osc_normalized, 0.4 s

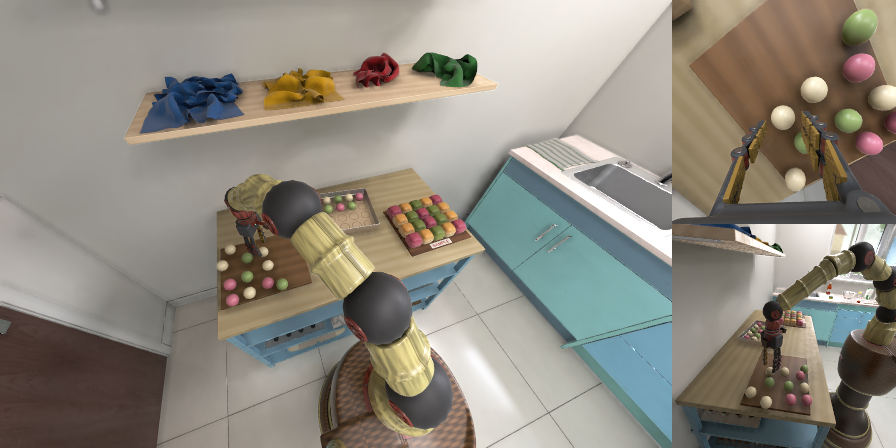R 664 326 937, -1 0 -100, -87 50 1, 56. Base. Camera 53 174 1742, 61 -19 -77, -29 -96 1

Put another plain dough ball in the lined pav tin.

[0.007, -0.013, -0.001, 0.000, 0.000, 0.000, 0.15, 0.000, 0.000, 0.000]
